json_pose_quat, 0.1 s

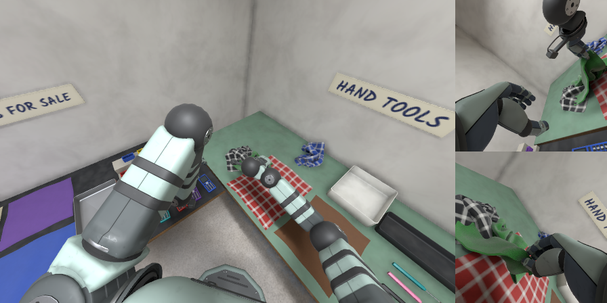R 576 -22 935, 15 -6 -99, 89 -42 16, 0, tips 15 38 102, 19 50 106, 4 48 105, -11 44 102. L 463 213 1003, 56 -13 -82, -79 19 -58, 43, tips 12 -11 105, 18 -67 105, 3 -67 105, -11 -68 102. Base. Head 14 48. Camera 132 19 1526, 65 16 -74, 24 -97 0
{"right": {"position": [0.576, -0.022, 0.935], "rotation": [0.065, 0.843, 0.533, 0.048], "gripper": 0.000, "thumb": [0.015, 0.038, 0.102], "index": [0.019, 0.050, 0.106], "middle": [0.004, 0.048, 0.105], "ring": [-0.011, 0.044, 0.102]}, "left": {"position": [0.463, 0.213, 1.003], "rotation": [0.191, -0.589, 0.749, -0.235], "gripper": 0.043, "thumb": [0.012, -0.011, 0.105], "index": [0.018, -0.067, 0.105], "middle": [0.003, -0.067, 0.105], "ring": [-0.011, -0.068, 0.102]}, "base": [0.000, 0.000, 0.000], "head": [0.245, 0.837]}

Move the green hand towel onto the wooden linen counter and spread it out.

{"right": {"position": [0.580, -0.027, 0.956], "rotation": [0.077, 0.832, 0.546, 0.058], "thumb": [0.016, 0.060, 0.090], "index": [0.017, 0.033, 0.098], "middle": [0.004, 0.042, 0.101]}, "left": {"gripper": 0.044, "middle": [0.004, -0.067, 0.105]}}
